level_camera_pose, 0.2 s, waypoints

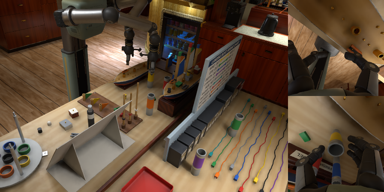R 111 761 1421, -1 100 -1, -3 1 100, 63, tips 0 -40 145, 23 39 146, 0 41 146, -23 38 147. L -64 783 1562, 0 100 3, -6 4 -100, 40, tips 0 30 129, 23 -103 129, 0 -28 131, -23 -102 129. Base. Camera 1726, 4 57 82, 100 -7 0
R528690605499600499497501600063t500500500i500500500m500500500r500500500 L484696641500600503494504400040t500500500i500500500m500500500r500500500 B500500500

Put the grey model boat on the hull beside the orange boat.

R528687605500600499497501600062m500498500 L484696641500600504494504400041t500501500
